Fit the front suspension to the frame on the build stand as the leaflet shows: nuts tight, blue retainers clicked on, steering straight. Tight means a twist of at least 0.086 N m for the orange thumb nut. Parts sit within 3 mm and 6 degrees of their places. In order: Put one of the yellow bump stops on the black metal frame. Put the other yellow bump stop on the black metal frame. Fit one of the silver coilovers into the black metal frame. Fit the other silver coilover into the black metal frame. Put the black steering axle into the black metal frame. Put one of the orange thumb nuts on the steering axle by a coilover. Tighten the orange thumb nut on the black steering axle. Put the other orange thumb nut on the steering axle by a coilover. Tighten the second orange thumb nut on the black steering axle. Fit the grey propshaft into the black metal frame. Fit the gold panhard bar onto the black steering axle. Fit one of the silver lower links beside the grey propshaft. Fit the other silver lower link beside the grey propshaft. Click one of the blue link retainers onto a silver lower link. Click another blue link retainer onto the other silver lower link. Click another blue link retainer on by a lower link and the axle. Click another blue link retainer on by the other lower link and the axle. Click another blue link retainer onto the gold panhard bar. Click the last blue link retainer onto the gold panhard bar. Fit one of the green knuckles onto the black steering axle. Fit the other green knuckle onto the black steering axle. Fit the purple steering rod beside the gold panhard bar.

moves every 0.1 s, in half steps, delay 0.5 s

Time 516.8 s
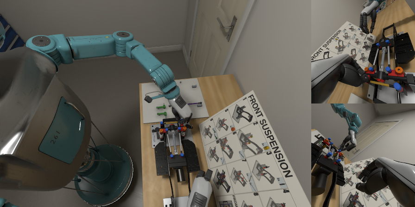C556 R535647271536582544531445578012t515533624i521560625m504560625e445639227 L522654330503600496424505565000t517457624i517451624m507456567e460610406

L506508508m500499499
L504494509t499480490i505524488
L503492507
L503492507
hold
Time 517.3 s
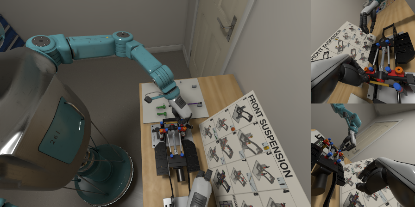C556 R535647271536582544531445578012t515533624i521560625m504560625e445639227 L522655330503600496424505565000t519454623i517449625m507456563e460611406

hold
hold
L500500500500500500500
hold
hold
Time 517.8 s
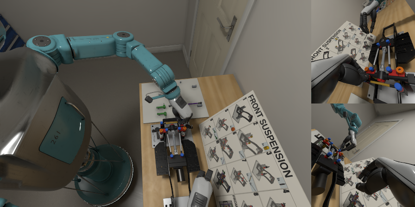C556 R535647271536582544531445578012t515533624i521560625m504560625e445639227 L522654330503600496424505565000t521452622i517448625m507455563e460610406

hold
L500500500
hold
hold
hold
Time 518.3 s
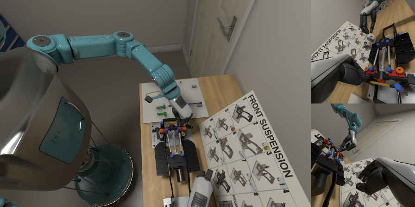C556 R535647272536582544531445578012t515533624i521560625m504560625e445639227 L522654330503600496424505565000t523452622i516447626m507455563e460610406

Lt497481490
Lt496485492i504522489m500500501
Lt494498498i502509496m500499503
Lt492512501i499495499m500501509
Lt492516502i498490500m500502509
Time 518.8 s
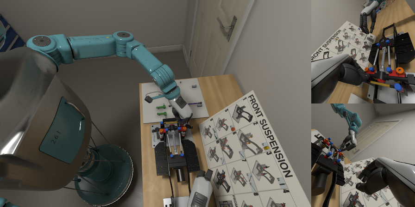C556 R535647272536582544531445578012t515533624i521560625m504560625e445639227 L522654330503600496424505565000t523452622i516447626m507455563e460610406

Lm500503506
Lt496510502i499493501m500501504
Lt498507501
Lt499502500
hold
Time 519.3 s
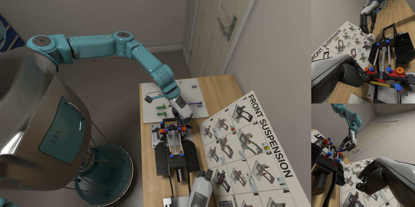C556 R535647272536582544531445578012t515533624i521560625m504560625e445639227 L522654330503600496424505565000t520457622i516446625m507455568e460610406

Lt500498500
L502496504
L505490506
L506486508
L504486505
L504486503
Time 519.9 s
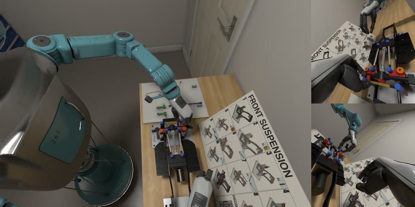C556 R535647272536582544531445578012t515533624i521560625m504560625e445639227 L522654330503600496424505565008t515470624i515438626m507457574e460610406

L504488503
L503492501
hold
hold
L500500500t500499500i500501500
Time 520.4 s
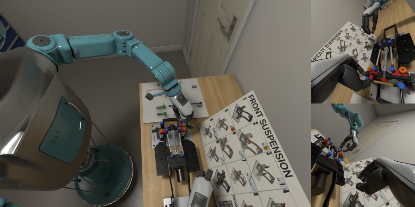C556 R535647272536582544531445578012t515533624i521560625m504560625e445639227 L523651331503600496424505565006t515468624i515437626m507457574e460609407

Lt501495500i501505500
hold
Lt500495500i500506500
Lt500495500i500506500
Lt500495500i501506500
Lt500495500i501506500
Lt500499499i501503499
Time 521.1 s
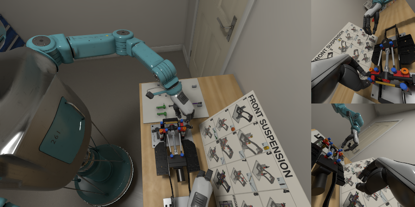C556 R535647272536582544531445578012t515533624i521560625m504560625e445639227 L524650331503600496424505565005t515467624i515439626m507457574e460608407

Lt500494498i501507498m500500499
Lt501489496i502512496m500500497
Lt501486496i502511496
Lt501485495i502512495m500500497
Lt501488496i501509496m500500497
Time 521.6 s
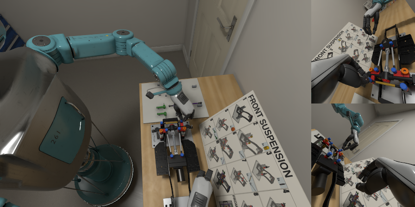C556 R535647272536582544531445578012t515533624i521560625m504560625e445639227 L524650331503600496424505565000t515460625i517447626m507457574e460608407

Lt501487496i501511496m500500497
Lt502486495i502514495m500500497
L496500497m500500497
L496502495i500514495m500500497
L498506496t500491497i496509496m500500497
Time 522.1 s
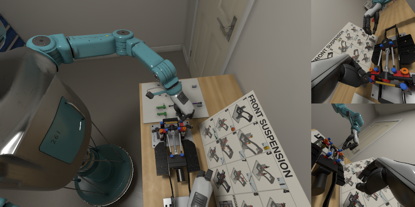C556 R535647272536582544531445578012t515533624i521560625m504560625e445639227 L524650331503600496424505565000t515459624i518450625m507457571e460608407

L499508498t500494498i496505498m500499498
L500508500t502498500i500499500m500499503
Lm500500506
L500500500t502494499i500502499m500500507
Lt502497499i499500500
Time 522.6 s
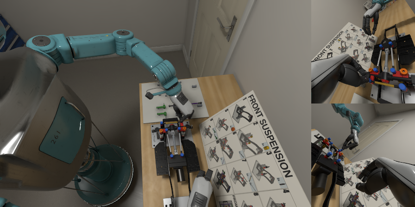C556 R535647272536582544531445578012t515533624i521560625m504560625e445639227 L523650331503600496424505565000t514458624i519450625m507457566e460609407

Lm500500503
hold
Lt503484495i502513495m500500499
Li503515495m500500497
Lt503487496i502511496
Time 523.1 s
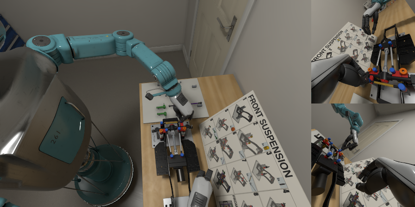C556 R535647272536582544531445578012t515533624i521560625m504560625e445639227 L523651331503600496424505565000t513460625i517450625m507456571e460609406

L500504500t502498499i500499500m500500497
L500508500t502492498i499506498m500500499
L502512499t503487495i501512495m500500498
L502514499t503485495i502515494m500500497
Lt503487495i502513495
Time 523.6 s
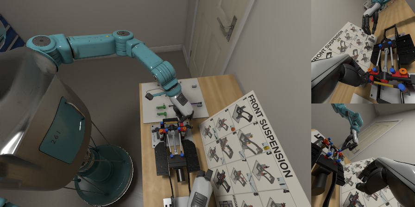C556 R535647272536582544531445578012t515533624i521560625m504560625e445639227 L523651331503600496424505565000t513459625i518450625m507456571e460609406

L501516502t504485495i503514495m500500497
Lm500500497
Lt504486495i502512495
L502516499t502495499i497503499m500499500
Lm500500504
